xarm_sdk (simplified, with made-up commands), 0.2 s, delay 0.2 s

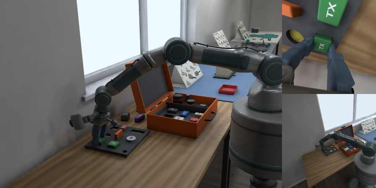R 673 450 37, 25 5 -97, -21 98 0, 42. Base. Camera -247 1276 685, 58 -75 -32, -80 -60 -3
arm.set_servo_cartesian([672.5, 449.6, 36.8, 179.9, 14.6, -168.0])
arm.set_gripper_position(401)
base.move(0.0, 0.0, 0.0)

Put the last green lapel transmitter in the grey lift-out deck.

arm.set_servo_cartesian([673.1, 449.5, 37.0, 180.0, 14.5, -168.0])
arm.set_gripper_position(546)
base.move(0.0, 0.2, 0.0)
